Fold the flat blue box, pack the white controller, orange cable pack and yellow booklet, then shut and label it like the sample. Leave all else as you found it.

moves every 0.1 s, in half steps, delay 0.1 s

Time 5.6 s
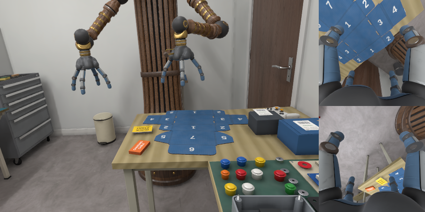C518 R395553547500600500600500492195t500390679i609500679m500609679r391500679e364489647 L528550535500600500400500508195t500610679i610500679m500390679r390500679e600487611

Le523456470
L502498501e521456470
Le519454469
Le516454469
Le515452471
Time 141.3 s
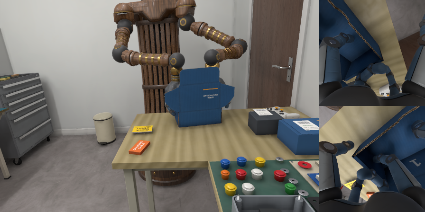C518 R517593520495600500520501402034t500420679i518500679m500474613r483500679e437511583 L571593531505600500480501598103t500648655i582500681m500526613r423500681e632517614

Rt500475495i507500500r493500500 Lr490500498
Rt500475493i507500500r493500500
Rt500480493i507500500r493500500 Lr496500499
Rt500484494i507500499r493500499
Rt500489496i508500500r493500500
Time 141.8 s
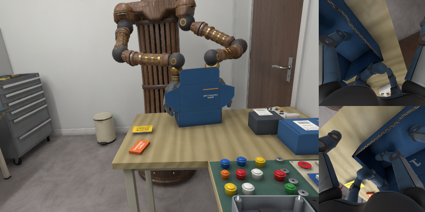C518 R517593520495600500520501402070t500384671i529500678m500474613r472500678e437511583 L571593531505600500480501598104t500649654i590500679m500526613r411500679e632517614

Rt500492498i509500501r491500501
Rt500493498i511500502r490500501
Rt500493497i511500501r490500501
Rt500492496i511500501r489500501
Rt500493497i511500501r489500501
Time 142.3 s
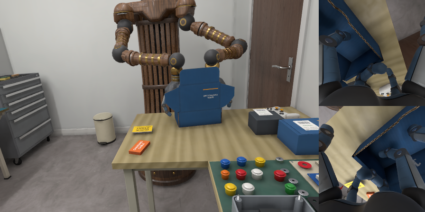C518 R517593520495600500520501402084t500370666i543500679m500474613r458500679e437511583 L571593531505600500480501598104t500649654i590500679m500526613r410500679e632517614

Rt500494497i512500501r489500501
Rt500494496i512500500r489500500
R497494503t500493496i511500500r489500500 L497494503500498500500
R497488503500498500500i511500500r489500500 L496488502
R497482503t500494496i512500499r488500499 L496482502
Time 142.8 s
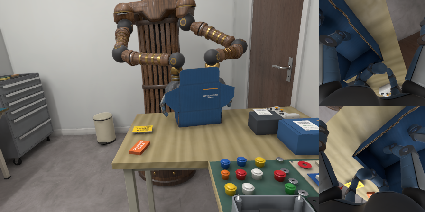C518 R517592520495600500520501402095t500359660i561500680m500474613r441500680e437511583 L571592531505600500480501598104t500649654i590500679m500526613r410500679e632517614

R497464503t500493495i511500499r488500499 L499464502
R499436504i509500499r489500499 L500436503e508470488
R499424504 L500422503e509462484
R497430503t500501500 L497430503e505468486
R496454502 L497454503
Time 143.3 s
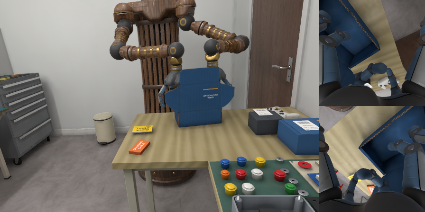C518 R517578520495600499521500402103t500351654i574500679m500474613r426500679e435506581 L571578531505600499479502598104t500649654i590500679m500526613r410500679e634511612

R499480502 L499480502
Rt500499499
R499498502
hold
hold
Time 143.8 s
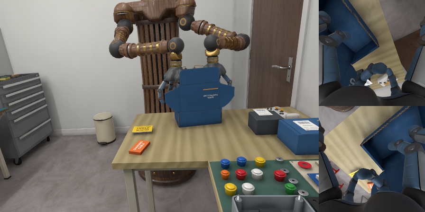C518 R517574520495600500521501402102t500352655i575500679m500474613r426500679e434503580 L571574531505600500479501598104t500649654i590500679m500526613r410500679e634508612

hold
R497498503
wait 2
R496498505 L496498502
R493496505 L493496502 B501500502
R489498504 L490496502 B502500504
R486498507500502500500 L486498501500502500500 B502500505
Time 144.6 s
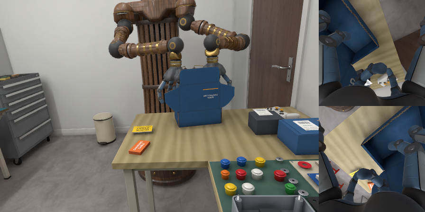C518 R517574520495600500521501402102t500352655i575500679m500474613r426500679e434504580 L571574531505600500479501598104t500649654i590500679m500526613r410500679e634508611

R482498508500504500500 L482500500500504500500 B503500507
R476498509e482500500 L477498502500504500500 B504500509
R472498508500504500500 L475496502500504500500 B505500510
R469498508500506500500 L472498502500504500500 B506500511
R467498511500506500500 L467498501500506500500 B506500513
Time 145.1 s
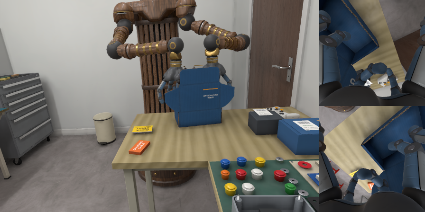C518 R516574520495600499521500402102t500352655i575500679m500474613r426500679e432505577 L570574531505600500479501598104t500649654i590500679m500526613r410500679e634509611

R463500512500506500500 L465498501500506500500e484496478 B507500515
R458498514500506500500 L462498501500506500500 B507501516
R457498516500506500500 L459498501500506500500 B508501517
R454500516500506500500e464506505 L456498502500508500500 B509500518
R450498515502508501500 L453498502499508502500 B509500519
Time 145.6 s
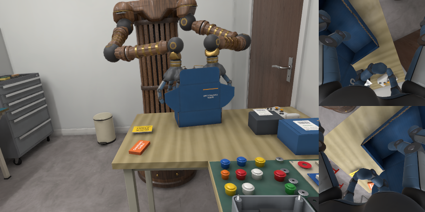C518 R517574520495600499521500402102t500352655i575500679m500474613r426500679e428508571 L571574531505600500479501598104t500649654i590500679m500525613r410500679e635509610

R446498514502510501500 L449498501499508502500 B509500520
R446498516500508500500 L449498501500508500500 B510500521
R446498519500508500500 L448496502500508500500e474496466 B511500522
R443500519502510501500 L446498501500510500500 B511501523
R442500518502510501500e451510513 L446498501500510500500 B511501523
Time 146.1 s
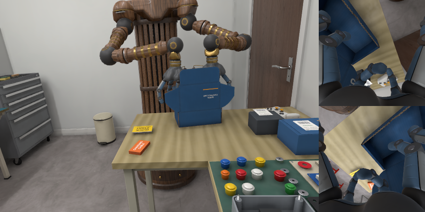C518 R516574520495600499521500402102t500352655i575500679m500474613r426500679e424512563 L570574531505600500479501598104t500649654i590500679m500526613r410500679e636509609

R442498518500510500500e448508513 L443498501500510500500 B511500524
R440498520500510500500e450512515 L443498501500510500500 B511500524
R438498520502508501500e451514516 L443498501500510500500 B511500524
R439498518502508501500e453512517 L442498500499510502500 B511500524
R442500518502510501500e453512517 L443498501499510502500 B511500524
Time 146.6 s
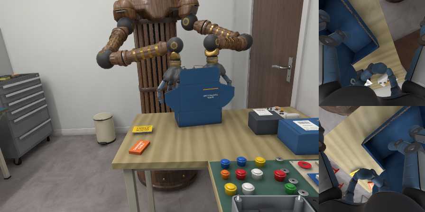C518 R516574520495600499521500402102t500352655i575500679m500474613r426500679e421515554 L570574531505600500480501598104t500649654i590500679m500526613r410500679e638509608

R442500518502510501500e453514517 L445498502500508500500 B511501523
R443498517500510500500e454514519 L446498501500508500500 B511501523
R445498518500510500500e454512519 L448498499500510500500 B511500523
R446498519502508501500 L449498501500510500500 B511500522
R446500516502508501500 L449498501500508500500 B510500521
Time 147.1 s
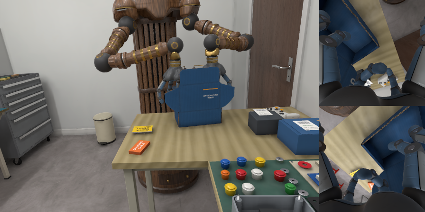C518 R516574520495600498521500402102t500352655i575500679m500474613r426500679e419519546 L570574531505600500480501598104t500649654i590500679m500525613r410500679e639509607

R450500515502508501500 L452498500500508500500 B509500520
R454498516502508501500 L455500503500508500500 B509500519
R456496514500508500500 L458498503499508502500e479496476 B509501519
R458498514500506500500 L460498500499506502500 B508501518
R461500514502506501500 L463498500500506500500 B508500516
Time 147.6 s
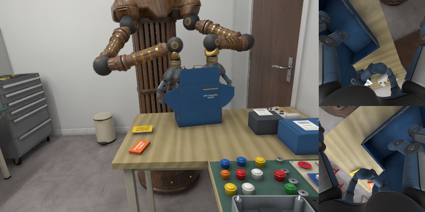C518 R516574520495600499521500402102t500352655i575500679m500474613r426500679e419523541 L570574531505600500479501598104t500649654i590500679m500526613r410500679e640510606

R465500512502506501500e472502510 L466500502500506500500 B507500514
R468498509500506500500 L469498502500506500500 B506500513
R471498509500504500500 L475498502500504500500 B505500512
R475498510500504500500 L477498502500504500500 B505500510
R479498508 L480500501 B504500508
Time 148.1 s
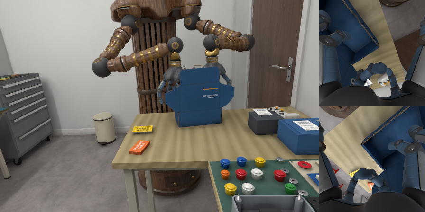C518 R516574520495600499521500402102t500352655i575500679m500474613r426500679e419525537 L570574531505600500479501598104t500649654i590500679m500525613r410500679e640510605

R483498507502502501500 L486500501500502500500 B503500507
R488500505502502501500 L490498502 B502500506
R493498505 L492498503499502502500 B502500503
R496498505 L495498503 B501500501
hold
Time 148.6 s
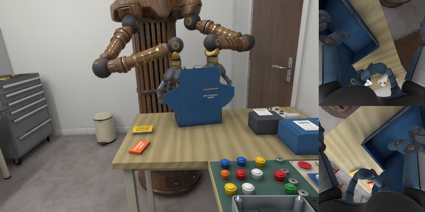C518 R516574520495600500522501402102t500352655i575500679m500474613r426500679e419526536 L570574531504600500479501598104t500649654i590500679m500525613r410500679e640510605

hold
R496498502 L504498501
R480494496497494497500e471476496 L522498496497508500500
R457490489493486496500e439446494 L546496490496516502500
R431486479490478494500e405418499 L571492482495522503500
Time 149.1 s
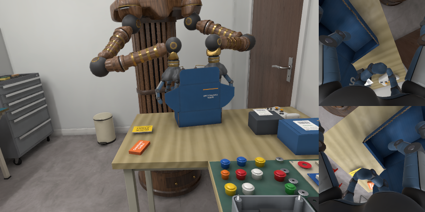C518 R513574519496600498525499403102t500352655i575500679m500474613r426500679e416524536 L573574530504600499484502599104t500649654i590500679m500526613r410500679e641510606

R412484473488474489500e385428525 L589490477493528502500
R406484468488470489500e388454549 L597490474493530502500
R409486461488468492500e402470558 L599490475492530503500
R424488441491468495500e431476546 L599490475492532503500
R442492423495468496500e461490530 L600492473493532502500
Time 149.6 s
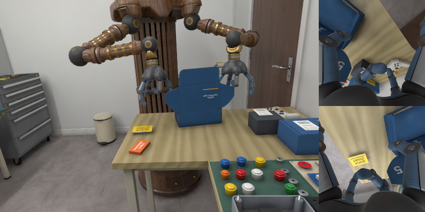C518 R490570508506599487550485415102t500352655i575500679m500474613r426500679e387508544 L598572523500600492511508599104t500649654i590500679m500526613r410500679e652504617

R459498411498468499500 L602494472493530502500
R468500406502468501500 L600492473490530502500
R472498404502468501500 L598492476490532502500
R472498407500468500500 L591492478493532502500e512484513
R472498407499468502500 L573492484494534500500e507482501
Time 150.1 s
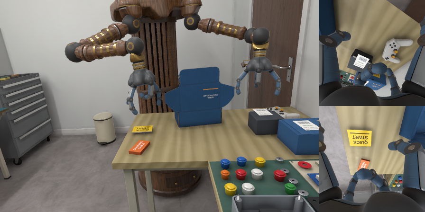C518 R480570482511599490574485434102t500352655i575500679m500474613r426500679e383502546 L626570515494599486540515590104t500649654i590500679m500526613r410500679e659501625

R471500406499468502500 L557494489497534500500e503486497
R471500406499470502500 L542498494498534499500
R473500410499470502500 L531500498498536499500
R479498426499476502500e537482466 L527500500500536500500
R485496447499482502500e531484474 L527498500500534500500
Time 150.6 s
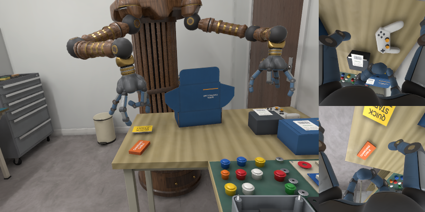C518 R472571456513599495590486459102t500352655i575500679m500474613r426500679e390496537 L639570512488599488568517571104t500649654i590500679m500526613r410500679e660497626

R493498475497490500500e519492485 L527498500500534497500
R498498496e511502494 L528498501500536497500
Re508506497 L528498501501536498500
L528500498500534500500
L525506498500532500500
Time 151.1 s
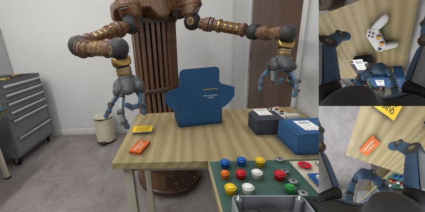C518 R471570451513599495592486465102t500352655i575500679m500474613r426500679e393494534 L647570512486599493589516544104t500649654i590500679m500526613r410500679e659494622

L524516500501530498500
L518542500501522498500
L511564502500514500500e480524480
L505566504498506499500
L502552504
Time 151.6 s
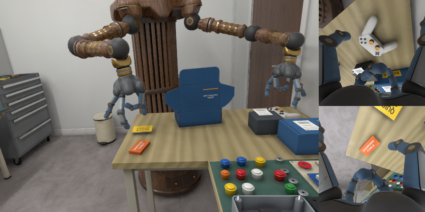C518 R471571451513599495592486465102t500352655i575500679m500474613r426500679e393495534 L651581511484599497596516523104t500649654i590500679m500526613r410500679e656497618

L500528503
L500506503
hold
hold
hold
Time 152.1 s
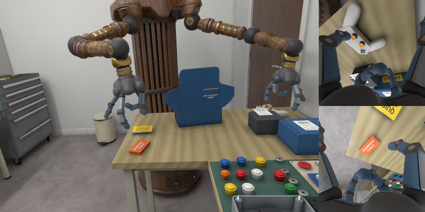C518 R471571451513599495592486465102t500352655i575500679m500474613r426500679e393495534 L651586511485599496596516523104t500649654i590500679m500525613r410500679e654500618

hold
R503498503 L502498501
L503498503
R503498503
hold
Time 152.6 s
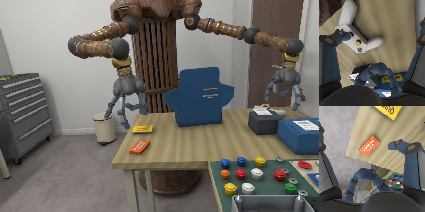C518 R471571451513599495592486465102t500352655i575500679m500474613r426500679e393495534 L652586511485599496596516524104t500649654i590500679m500525613r410500679e654500618

hold
hold
L491500519500502500500
L481500537500506500500
L471498557500508500500e521508543
L466498569500510500500e525508554
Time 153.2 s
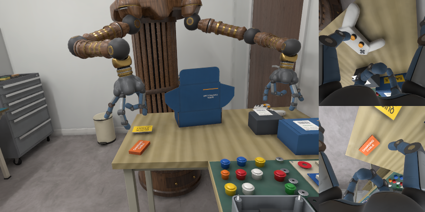C518 R471571451513599495592486465102t500352655i575500679m500474613r426500679e394495534 L650587515485599497596515522104t500649654i590500679m500525613r410500679e656501621

L470498562500508500500e518508543
L479500545502506501500e510508528
L489500522e502504507
L496500507
hold
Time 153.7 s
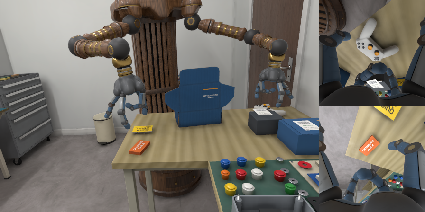C518 R471571451513599495592486465102t500352655i575500679m500474613r426500679e394495534 L643587528485599497598515516104t500649654i590500679m500525613r410500679e662503634

hold
L500514503
L503530503
L503534503
L500530503
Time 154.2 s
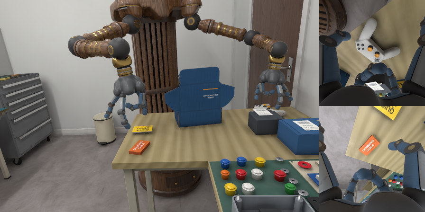C518 R471571451513599495592486465102t500352655i575500679m500474613r426500679e394495534 L643590528485599498598515516104t500649654i590500679m500525613r410500679e661505633

L499528504
L500526503
L500526503
L500524503
L499514502
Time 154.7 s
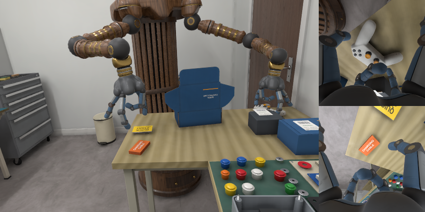C518 R471571451513599495592486465102t500352655i575500679m500474613r426500679e394495534 L643598528485599498598515516104t500649654i590500679m500525613r410500679e659509633

hold
hold
hold
Li483500501r517500501
hold
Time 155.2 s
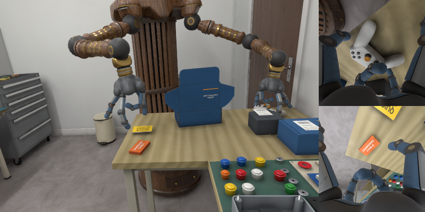C518 R471571451513599495592486465102t500352655i575500679m500474613r426500679e394495534 L643600528485599498598515516104t500649654i589500679m500525613r411500679e658510632

Li483500501r517500501
Li484500499r516500499
Li484501499r516500499
Li484501499r516500499
Li484501499
hold
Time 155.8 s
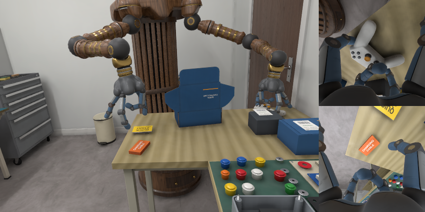C518 R471571451513599495592486465102t500352655i575500679m500474613r426500679e394495534 L643600528485599498598515516104t500649654i572500680m500525613r428500680e658510632

hold
L500480503e502486494
L500460503e507478495
L502438501e511470496
L500422503e513466498
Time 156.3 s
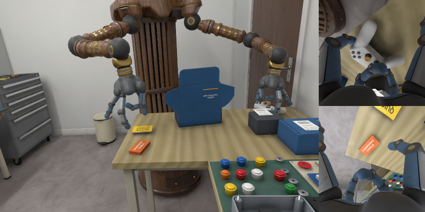C518 R471571451513599495592486465102t500352655i575500679m500474613r426500679e394495534 L643595528485599498598515516104t500649654i572501680m500525613r428500680e660507633

L499404502500498500500e514458496
L496400502499496502500e514456496
L490420502500488503500e510466498
L482446503502478501500
L475474502502470501500
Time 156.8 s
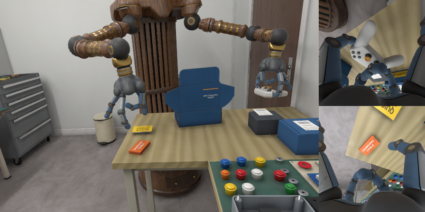C518 R471571451513599495592486465102t500352655i575500679m500474613r426500679e394495534 L641572528485599496596516523104t500649654i572501680m500525613r428500680e664497635

L470490501499464502500
L469498502499462502500
L468498504499464502500
L467498501499464502500e495510496
L467496501499464502500e495508496
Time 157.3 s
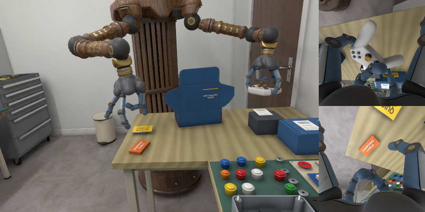C518 R471571451513599495592486465102t500352655i575500679m500474613r426500679e394495534 L633570528487599491583516554104t500649654i572501680m500525613r428500680e664499637

L469496502499464502500e494510495
L466498502499462502500e494512495
L463498502499462502500
L456498502499464502500
L435498499499466502500
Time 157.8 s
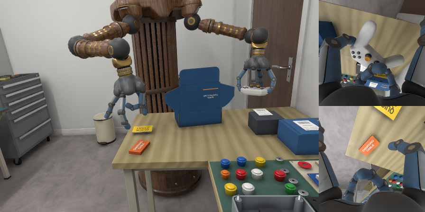C518 R471571451513599495592486465102t500352655i575500679m500474613r426500679e394495534 L624570527490598485557518580104t500649654i572501680m500525613r428500680e663502637

L412500497500468500500
L398500496500472500500e470518450
L392500493500476500500e466514444
L392502493499476502500e462516440
L392502496499476502500e456522441
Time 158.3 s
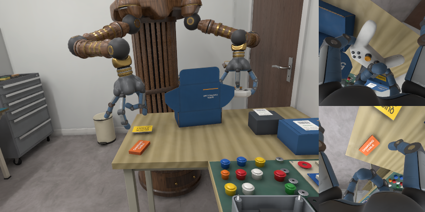C518 R471571451513599495592486465102t500352655i575500679m500474613r426500679e394495534 L598570525495598483533518593104t500649654i572501680m500525613r428500680e657507627

L392502496499478502500e450518435
L393500494499478502500e447516435
L393500494499478502500e440518435
L392502496499476502500e435518435
L393502494499476502500e431518437
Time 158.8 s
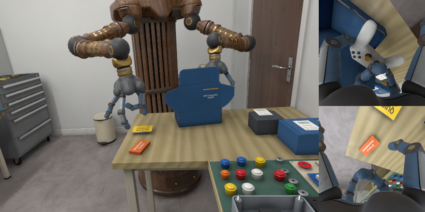C518 R471571451513599495592486465102t500352655i575500679m500474613r426500679e394495534 L568571522498598482511518598104t500649654i572501680m500525613r428500680e644512610

L398500496499478502500e429514438
L415500497499482502500
L438500499499488502500
L467498501499494502500
hold
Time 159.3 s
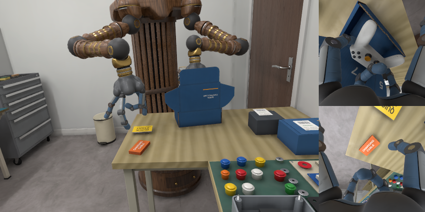C518 R471571451513599495592486465102t500352655i575500679m500474613r426500679e394495534 L544572520501598481493519598104t500649654i572501680m500525613r428500680e627516596

hold
hold
L501516490500500500500
L500538482500498500500
L500552482e484514497
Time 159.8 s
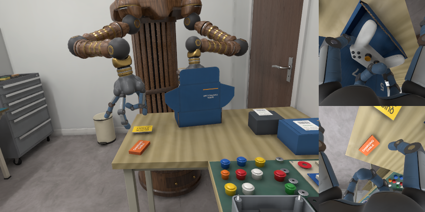C518 R471571451513599495592486465102t500352655i575500679m500474613r426500679e394495534 L544575518501598481493519598104t500649654i572501680m500525613r428500680e626516595

L502558489e487516502
L502560494e486524507
L503560497e486526507
L501556498e488522505
L501546498
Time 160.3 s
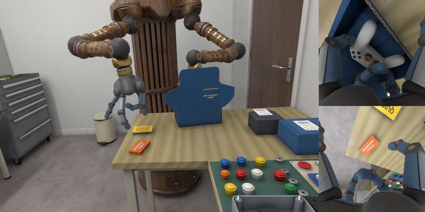C518 R471571451513599495592486465102t500352655i575500679m500474613r426500679e394495534 L544592515501598482492518598104t500649654i572501680m500525613r428500680e623522597

L502532501
L502522504
L502510504
hold
L500496503
